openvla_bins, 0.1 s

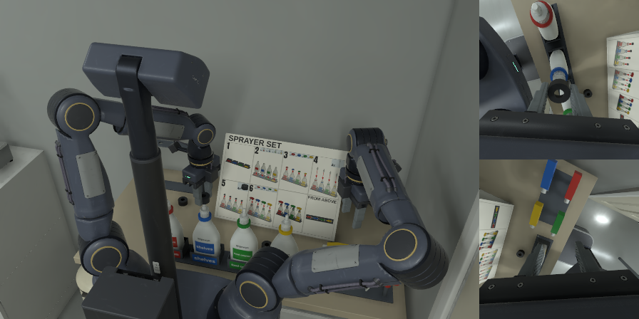R 288 145 1111, 0 82 57, 23 55 -80, 52. L -103 107 1233, 0 82 57, 56 -47 68, 35. Base. Camera 1891, -1 -82 -57

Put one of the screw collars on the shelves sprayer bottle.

128 128 128 128 128 128 121 128 133 131 128 128 128 0 128 128 128
